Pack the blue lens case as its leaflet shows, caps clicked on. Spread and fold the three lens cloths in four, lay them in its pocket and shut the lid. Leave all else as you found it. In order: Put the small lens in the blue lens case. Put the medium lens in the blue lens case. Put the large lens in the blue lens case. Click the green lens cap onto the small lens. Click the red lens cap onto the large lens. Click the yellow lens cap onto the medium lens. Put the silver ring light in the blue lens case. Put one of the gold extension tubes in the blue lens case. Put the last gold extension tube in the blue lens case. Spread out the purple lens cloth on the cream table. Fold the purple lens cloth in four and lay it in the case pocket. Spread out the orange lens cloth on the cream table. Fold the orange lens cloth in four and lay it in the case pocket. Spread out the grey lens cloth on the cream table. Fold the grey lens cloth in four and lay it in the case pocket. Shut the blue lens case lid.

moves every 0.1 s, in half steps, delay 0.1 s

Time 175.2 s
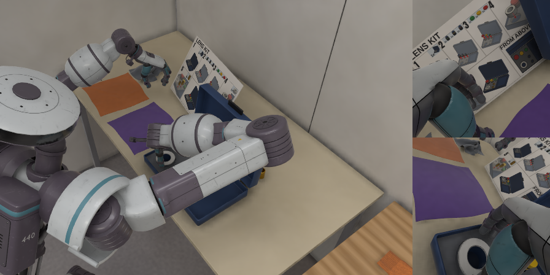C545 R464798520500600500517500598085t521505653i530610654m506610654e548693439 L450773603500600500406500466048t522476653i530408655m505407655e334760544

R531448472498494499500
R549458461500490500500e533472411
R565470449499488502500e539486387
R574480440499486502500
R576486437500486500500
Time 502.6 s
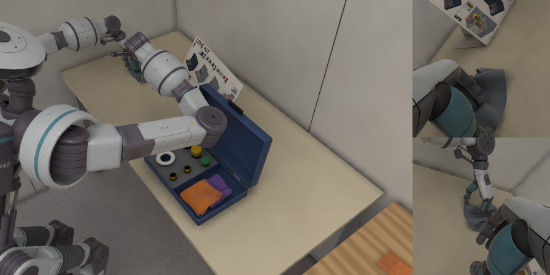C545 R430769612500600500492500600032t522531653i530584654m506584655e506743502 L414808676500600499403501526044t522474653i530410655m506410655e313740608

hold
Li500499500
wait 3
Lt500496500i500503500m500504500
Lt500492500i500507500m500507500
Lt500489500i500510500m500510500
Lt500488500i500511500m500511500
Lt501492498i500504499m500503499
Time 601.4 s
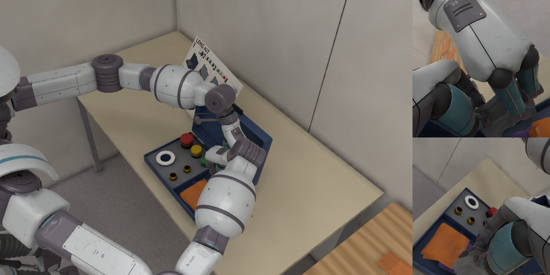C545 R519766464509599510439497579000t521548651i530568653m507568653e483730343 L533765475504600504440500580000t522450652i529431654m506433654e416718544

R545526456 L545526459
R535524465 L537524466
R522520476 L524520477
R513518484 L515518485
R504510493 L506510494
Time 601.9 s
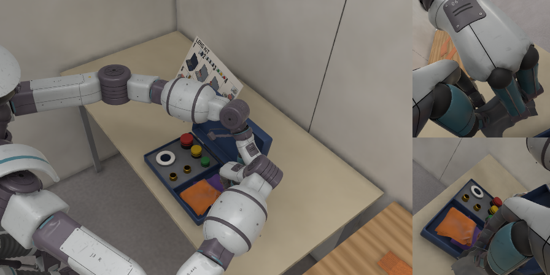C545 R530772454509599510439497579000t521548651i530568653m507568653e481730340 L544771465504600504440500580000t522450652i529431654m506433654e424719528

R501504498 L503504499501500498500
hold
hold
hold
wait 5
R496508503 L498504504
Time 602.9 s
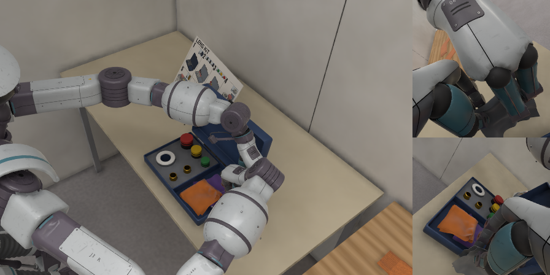C545 R531773452510599510439498580000t521548651i530568653m507568653e480730339 L545773463505600504440500580000t522450652i529431654m506433654e425719526

R495514504 L497512505
R492518510e500498500 L495518509
R489520512 L491520513
R486520517 L488520518
R481520522 L483518523
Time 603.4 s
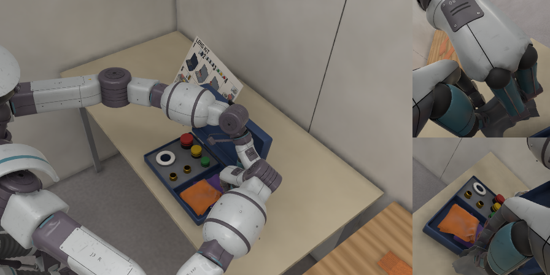C545 R529777454510599510439498580000t521548651i530568653m507568653e481730339 L543777465506600504440500580000t522450652i529431654m506433654e424721528

R479514525 L481514526e485502535
R478510527 L479510530
R477510529 L477508529
R476510528 L477510529
R475512530 L477512529
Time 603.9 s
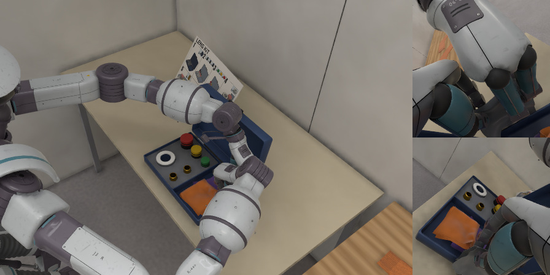C545 R524781460510599510439498580000t521548651i530568653m507568653e481733342 L538780471506600504439500580000t522450652i529431654m506433654e420723537

R477512529 L479512530
R477514529 L479514530
R477514529 L479514530
R476516528e503504511 L477514529e481502531
R477516526 L478516527
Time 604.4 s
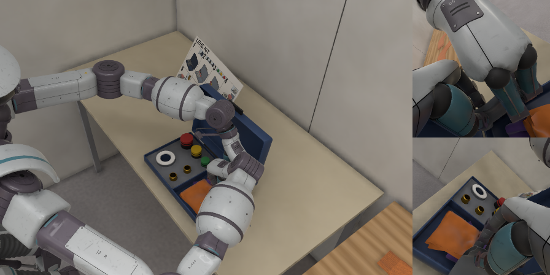C545 R519784467510599510439498580000t521548651i530568653m507568653e483736345 L533783478506600504439500580000t522450652i529431654m506433654e415726546

R478518524 L481516526
R478520527 L481520526
R479520525 L481520526
R479522525 L481522526
R479524525 L480522523
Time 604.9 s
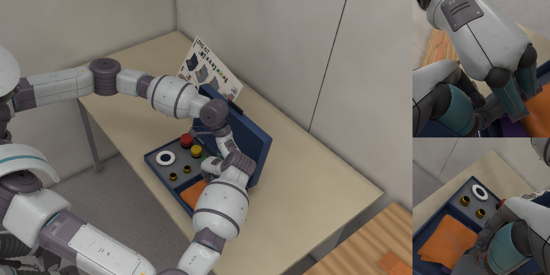C545 R514789474510599510439498580000t521548651i530568653m507568653e484738348 L528788485506600504439500580000t522450652i529431654m506433654e410728552

R480524523 L481522526
R480524523 L482524524
R480524523 L482524524e482508520
R480524523 L482524524
R481524522 L483522523
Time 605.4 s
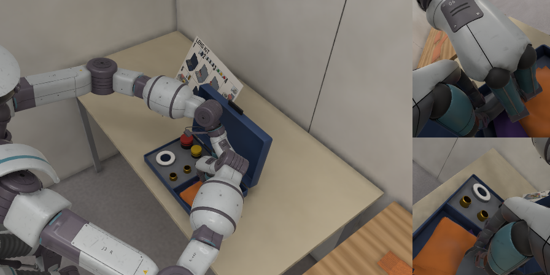C545 R509795480509599510439498580000t521548651i530568653m507568653e484742352 L523794492506600504439500580000t522450652i529431654m506433654e405732558

R482522520 L485522519
R486518517 L487518516
R489514512 L491514513
R491510509i499489496 L492510510
hold
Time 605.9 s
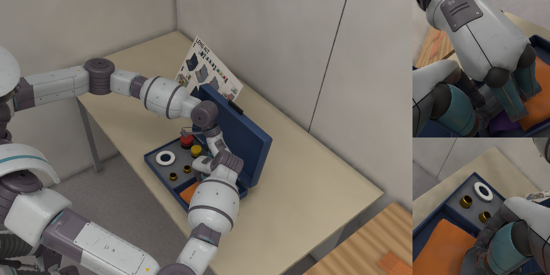C545 R506800484509599510439498580000t521548651i530568653m507568653e485745355 L520799496506600504439500580000t522450652i529431654m506433654e401734561

hold
hold
L499500502
R495504502 L497502501
R491510500 L493508501
R491510500 L491510500
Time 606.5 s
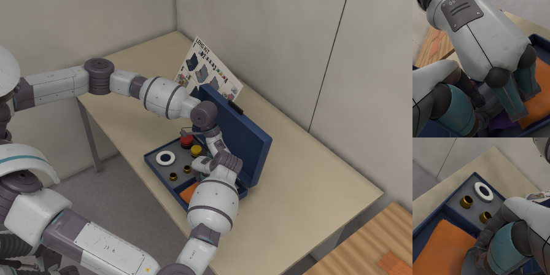C545 R505801485509599510439498580000t521548651i529568654m507568653e485746356 L519800496506600504439500580000t522450652i529431654m506433654e401735562

R493506501
hold
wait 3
Rt502514496i500492497m500497499 Lt501487495i500512495m500503498
Rt501502499i501502499m499505500 Lt500499499i500501498m500495500
Rt501488501i501512501m499513501 Lt499513501i501489500m500486501
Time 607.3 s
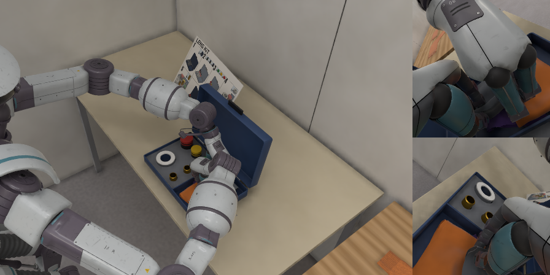C545 R504802485509599510439498580000t521548652i529568654m506568654e484746355 L519801496506600504439500580000t522450652i529431654m506432653e400736562

Rt500483502i500516501m500515501 Lt499518502i500485501m500484501
R500500500t500483502m500512501 Lt499518502i500486501
Rt500492501m500505500 Lt500509501i500494500
Lt500503500m500499500
hold
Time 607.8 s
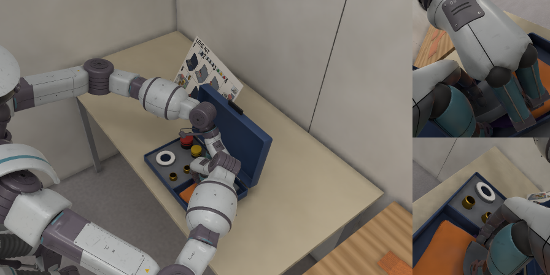C545 R504802485509599510439498580032t521531653i529584655m506584654e484746355 L518801496506600504439500580033t521469653i530416654m506415654e400736562

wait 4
R500492500e503492499 L500492500
R499482502e504486497 L500482500
R497470501 L497472501
R496464500 L496466500e500476509
R493458501 L495458502e499472511
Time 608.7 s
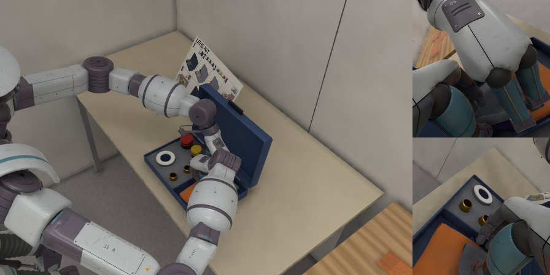C545 R504797485509599510439498580032t521531653i529585655m506584654e485744355 L518797496506600504440500580032t521468653i530416654m506416654e400734563

R493454501 L493452501e496472511
R493452501 L493450501e494472511
R491454500500500500500 L492454502
R492458502 L493458501
R493468501 L491468500
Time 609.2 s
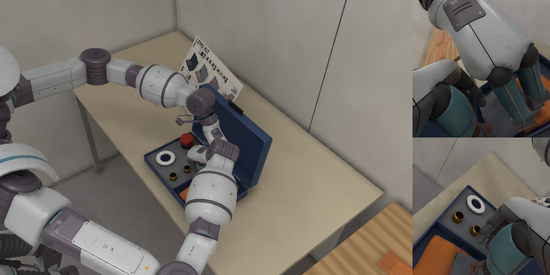C545 R502785485510599510439498580032t521531653i529585655m506584654e486740354 L516784496506600504439500580032t521468653i530416654m506416654e399726566

R496476500 L496476500
R497482501 L497482501
R497490501 L498490499
hold
hold
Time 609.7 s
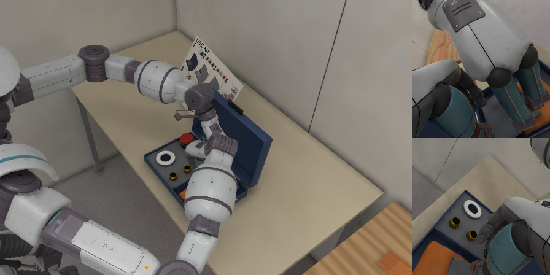C545 R501780485510599510439498580032t521531653i529585655m506584654e486739354 L515779496506600504440500580032t521468653i530416654m506416654e398724567

hold
R500492496 L493490505
R498482492 L483478511
R496470486 L472468519e473478529
R495466484 L462464525
R499460481497504501500 L456462535499496502500
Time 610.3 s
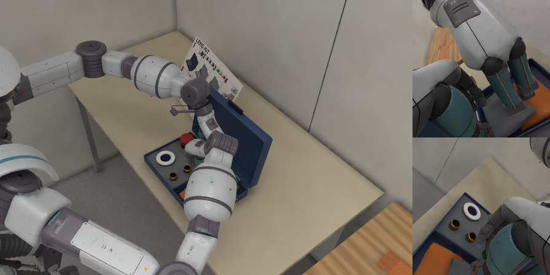C545 R500775483510599510440498580032t521531653i529585655m506584654e486737353 L511774499506600504440500580032t521468653i530416654m506416654e395721571

R502458480496508503500 L454464543
R506456481497510505500 L452472551498494504500e447484542
R509458480497510505500 L449478556495492504500e442488544
R511460481494512506500 L447480560495492504500e440490543
R512462482493516508500 L447484560497494505500e443492537
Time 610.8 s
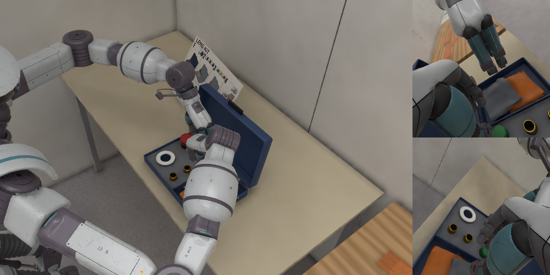C545 R501764477507599507446498584032t521531653i529585655m506584654e485732349 L497766512504600503435501576032t521468653i530416654m506416654e381717582

R514462483494518506500 L449482559498492504500e442492535
R513464480494516506500 L450484557498492504500e441492534
R511468483494514506500 L456486551498494504500e449496527
R509472487495512504500 L464488542498496504500e456494522
R508482490495508504500e500486496 L473492533498496504500
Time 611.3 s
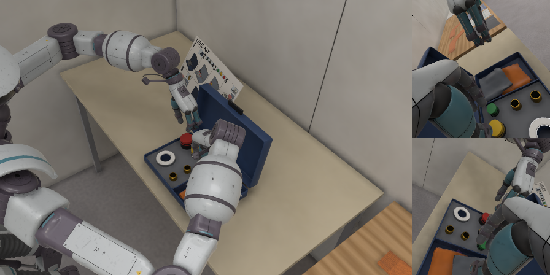C545 R504755473502600502458499591032t521531653i529585655m506584654e485728347 L485762526502600501431500572033t521468653i530416654m506416654e365715592

R507488492496506503500 L480496523498496504500
R505492496 L492496511
R501498498
hold
hold
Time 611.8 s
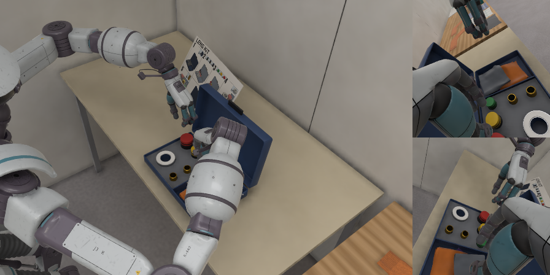C545 R505752471500600500462500593032t521531653i529585655m506584654e485726346 L481761531500600500429500570033t521468653i530416654m506416654e360714594

hold
hold
R502494508500506500500 L493500508500498500500
R506486515500512500500 L489500517500496500500
R509476525498518499500 L483500527500494500500
R511470534496522498500 L476500535500492500500
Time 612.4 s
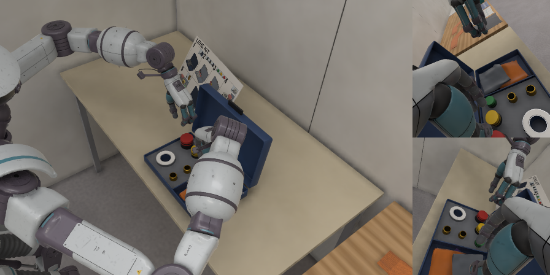C545 R506751472500600500465500594032t521531653i529585655m506584654e486726347 L480761532500600500428500570033t521468653i530416654m506416654e358714595

R512466541496526500500 L471500541500490500500
R514462544496530498500 L470500543500488500500
R514460544496532498500 L471500545500488500500e453492515
R515460543498532499500 L468500546500488500500
R515460543498530499500 L468498546500488500500
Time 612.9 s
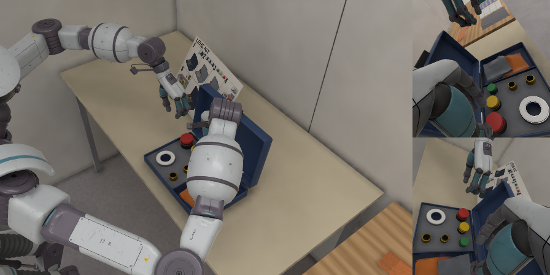C545 R509742482500600496488504599032t521531653i529585655m506584654e491724357 L473761542500600500422500563033t521468653i530416654m506416654e347714599

R514460544496530498500 L469500544500488500500
R516462545496532498500 L471500545500488500500
R518466546496532498500e516478550 L470502547500488500500e454494509
R521474548496530498500e515478552 L471502548500486500500e457492508
R525484550496530498500 L474500547500486500500e458494506
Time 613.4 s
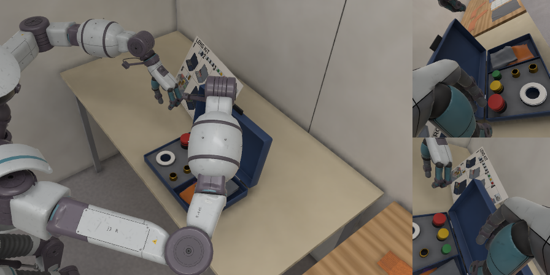C545 R514731495497600493520507598032t521531653i529585655m506584654e495720371 L464761556500600500415500553033t521468653i530416654m506416654e334713602

R529496552496532498500 L474504547499486502500
R532500554497532501500 L476504548500484500500
R533504557497530501500 L477506551500484500500
R533504557497530501500 L479504550500484500500
R534504555496530498500 L479504550502482501500
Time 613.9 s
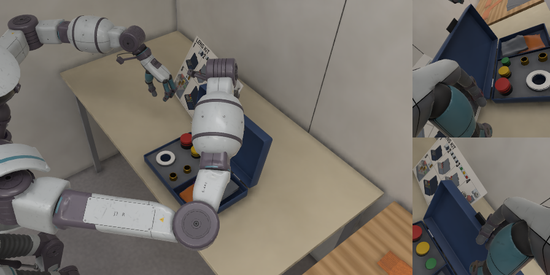C545 R522729509494599491547511587032t521531653i529585655m506584654e499717387 L457762569500600500408501540033t521468653i530416654m506416654e323713603

R534506555496530498500 L479504550502482501500e467492502
R534506555497530501500e503486565 L478502552500484500500e465492501
R532506554497530501500e499484564 L479504550500484500500e470496502
R529502548496528498500 L483502543500484500500
R522504539496522498500 L485504535500488500500
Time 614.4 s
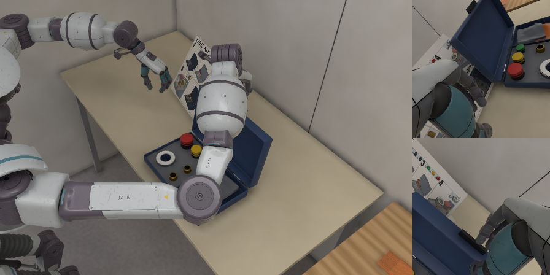C545 R530730522489599490568515572032t521531653i529585655m506584654e500714405 L452762582500600500404500526033t521468653i530416654m506416654e314712604

R517504527498516499500 L489502528500490500500
R513502518500512500500 L492502519
R509502509 L496500507503496499500
L499500502
L500500500500500500500
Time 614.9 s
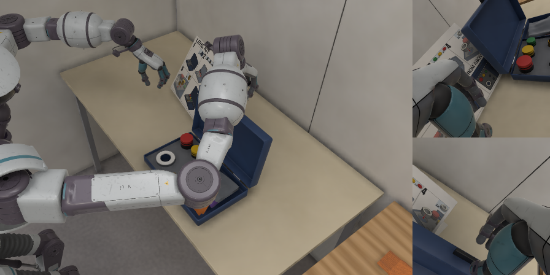C545 R535731531487599490579516559032t521531653i529585655m506584654e499712414 L449763589500600500401500517033t521468653i530416654m506416654e310713604

hold
hold
hold
R502500501 B499500500
R504500505 B498500500
R506498506 B496500500
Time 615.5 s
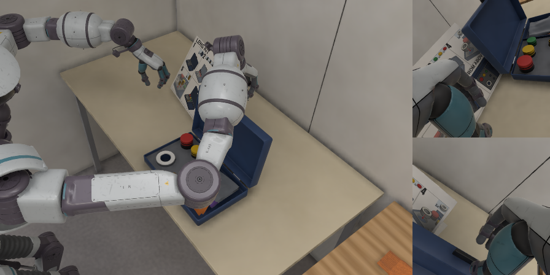C545 R535731531487599490579516559032t521531653i529585655m506584654e499712414 L449763589500600500401500517033t521468653i530416654m506416654e310713603

R508498507 B494500500
R509500509 B492500500
R512500511 B491500500
R516498513 B490500500
R517498514 B488500500
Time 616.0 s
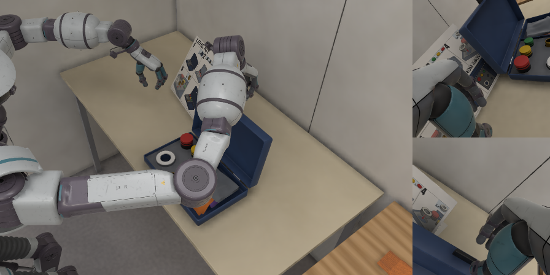C545 R535731531487599490579516559032t521531653i529585655m506584654e496712415 L447763588500600500401500517033t521468653i530416654m506416654e307713601

R521500516 B487500500
R520500518 B486500500
R522500519 B485500500
R523500520 B485500500
R523498520e496484520 B484500500
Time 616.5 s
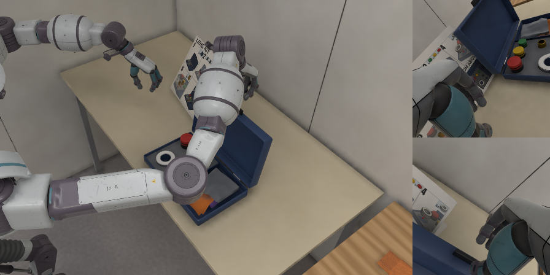C545 R535731531487599490579516559032t521531653i529585655m506584654e490711417 L441763583500600500401500517033t521468653i530416654m506416654e302713597

R524498522e494488524 B484500501
R525500521e494492528 B484500501
R524500522501500498500 B484500500
R525500521 B483500500
R523500520 B484500500
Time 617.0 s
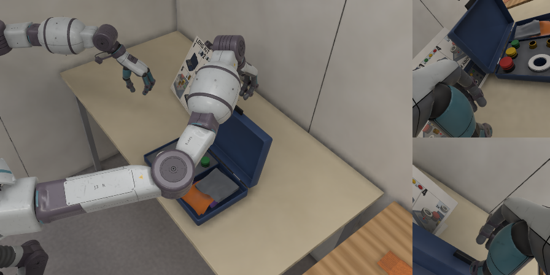C545 R535731531487599490579516560032t521531653i529585655m506584654e481708419 L434763578500600500401500517033t521468653i530416654m506416654e295713591

R522500519 B485500500
R524498518 B485500500
R522500519 B486500500
R519500515 B487500500
R517500514 B489500500
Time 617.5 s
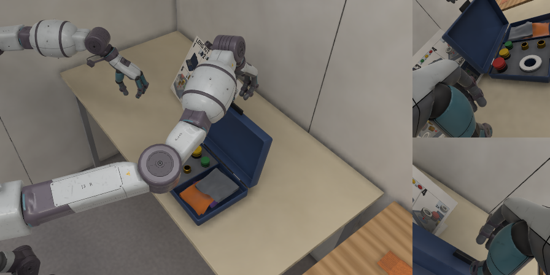C545 R535731531487599490579516560032t521531653i529585655m506584654e472705422 L427763572500600500401500517033t521468653i530416654m506416654e289713586

R516500513 B490500500
R513500514 B491500500
R512502511 B493500500
R511500506 B495500500
R506500506 B496500500
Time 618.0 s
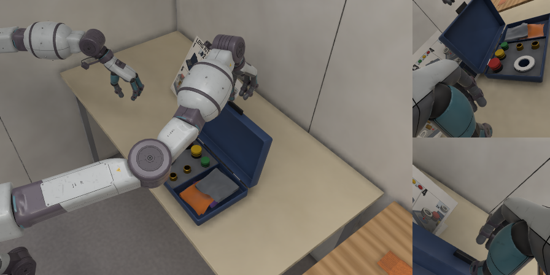C545 R534731531487599490579516560032t521531653i529585655m506584654e466704425 L423763569500600500401500517033t521468653i530416654m506416654e285713583

hold
hold
hold
hold
R500504500t500504500i500497500m500497500
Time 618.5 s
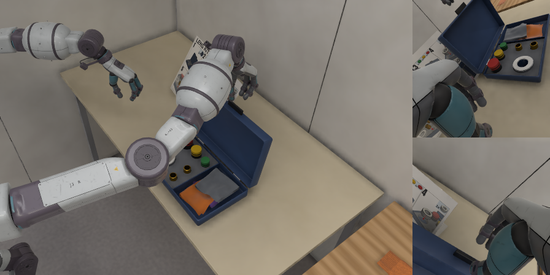C545 R534731531488599490579516560032t521531653i529585655m506584654e465703426 L423763568500600500401500517033t521468653i530416654m506416654e284713582

R499508497t500506500i500495500m500495500
R499516497t500506500
R499520497t500504500i500495500m500496500
R499526497t500505499i500497500m500499500
R500526496t500501500i501499500m500499500
